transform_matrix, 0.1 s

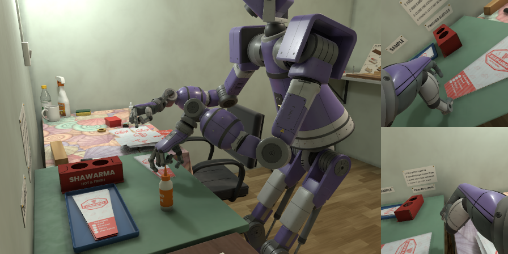R 531 -276 111, 34 69 -64, 94 -20 29, 0, tips 21 44 80, 17 47 124, 6 43 74, -10 40 67. L 473 13 30, 0 0 -100, -98 -17 0, 40, tips 16 -9 117, 15 -85 117, 6 -44 74, -10 -40 66. Base. Camera 675 989 458, -27 -92 -27, -96 29 -1
right matrix: -0.070 0.938 0.340 0.531 0.699 -0.197 0.687 -0.276 0.712 0.286 -0.642 0.111; gripper: 0.000; thumb: 0.021 0.044 0.080; index: 0.017 0.047 0.124; middle: 0.006 0.043 0.074; ring: -0.010 0.040 0.067
left matrix: 0.175 -0.985 0.003 0.473 -0.985 -0.175 0.000 0.013 0.001 -0.003 -1.000 0.030; gripper: 0.040; thumb: 0.016 -0.009 0.117; index: 0.015 -0.085 0.117; middle: 0.006 -0.044 0.074; ring: -0.010 -0.040 0.066
base: 0.000 0.000 0.000

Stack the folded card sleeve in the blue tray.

right matrix: -0.070 0.938 0.340 0.531 0.699 -0.197 0.687 -0.276 0.712 0.285 -0.642 0.111; index: 0.017 0.047 0.125; middle: 0.006 0.044 0.075; ring: -0.010 0.040 0.066
left matrix: 0.175 -0.985 0.003 0.472 -0.985 -0.175 0.000 0.012 0.000 -0.003 -1.000 0.020; thumb: 0.016 -0.008 0.117; ring: -0.010 -0.040 0.065
